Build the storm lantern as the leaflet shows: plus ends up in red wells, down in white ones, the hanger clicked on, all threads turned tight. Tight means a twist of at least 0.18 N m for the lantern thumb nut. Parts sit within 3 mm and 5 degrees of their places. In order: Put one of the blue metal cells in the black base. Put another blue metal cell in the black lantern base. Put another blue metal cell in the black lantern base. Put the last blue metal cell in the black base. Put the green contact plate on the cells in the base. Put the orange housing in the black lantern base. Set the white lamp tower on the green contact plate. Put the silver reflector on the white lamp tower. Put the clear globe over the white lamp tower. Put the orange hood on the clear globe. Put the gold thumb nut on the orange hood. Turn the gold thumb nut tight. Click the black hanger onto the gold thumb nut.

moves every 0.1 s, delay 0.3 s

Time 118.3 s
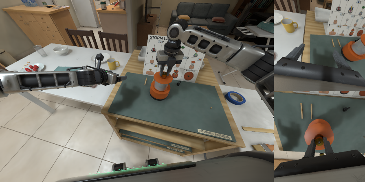C551 R539585351500600501599500486027e593541305 L473590358537557574589500455097e393537283 E494551

R500502500500556500500
R500502500500555500500e499503500
R500502500501555500500
R500502500501555500500
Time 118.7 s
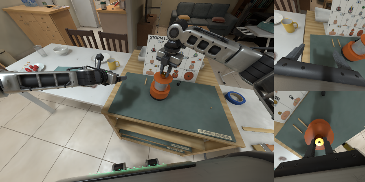C551 R539585351501600500557500418027e593542305 L473591358537557574589500455097e393537283 E494551

R500502500500555501500
R500502500500556501500
R500502500500556500500e499502500
R500501500500555500500
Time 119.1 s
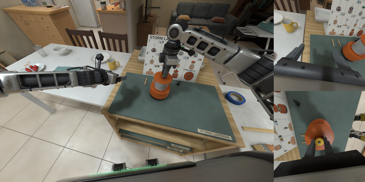C551 R539585351501600501479501402027e593544305 L473591358537557574589500455097e393537283 E494551

R500501500500555500500
R500502500500555500500
R500501500500555500500
R500501500500555500500e501499500
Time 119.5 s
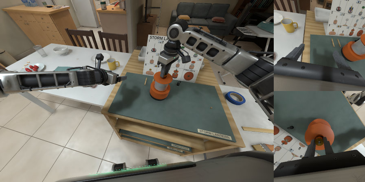C551 R539585351500600501414501449027e592546305 L473591358537557574589500455097e393537283 E494551

R500501500500555501500e503495500
R500501500500555501500
R500501500500555500500
R500501500500555500500e499504499
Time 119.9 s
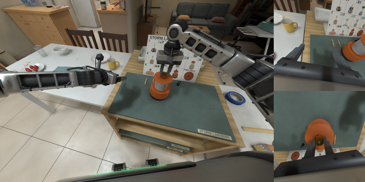C551 R539585351501600501404500529027e592545305 L473590358537557574589500455097e393537283 E494551

R500501500500554500500e502496500
R500501500501554500500
R500501500501555500500e501501499
R500501500500551500500
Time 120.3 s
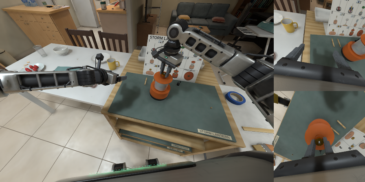C551 R539585351500600500456500590027e592546305 L473591358537557574589500455097e393537283 E494551

R500501500500532500500
hold
hold
R500501500500500500500
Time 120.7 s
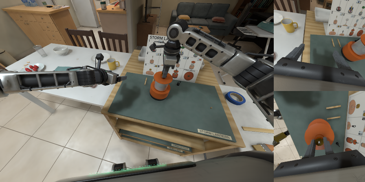C551 R539585351501600500530500596027e591547305 L473591358537557574589500455097e393537283 E494551

hold
R500501500500500500511
hold
hold
